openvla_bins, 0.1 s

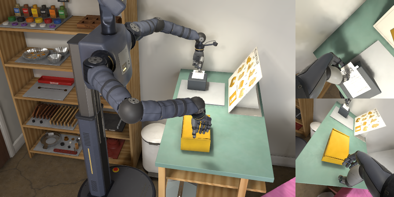R 230 162 1502, -5 90 43, 48 -36 80, 34, tips 15 22 124, 21 71 125, 4 72 125, -13 72 122, -28 75 109. L 354 -191 2180, -15 98 -15, -19 -17 -97, 6, tips 15 -33 125, 15 -65 125, 6 -43 74, -9 -40 66, -21 -39 60. Base. Camera 1951, -2 -84 -54

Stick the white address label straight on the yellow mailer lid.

128 128 128 128 128 128 91 128 128 128 128 128 128 128 128 128 128 128 128 128 128 128 128 128 128 128 128 128 1 128 127 128 128 129 128 128 128 128 128 128 128 128 128 128 128 128 128
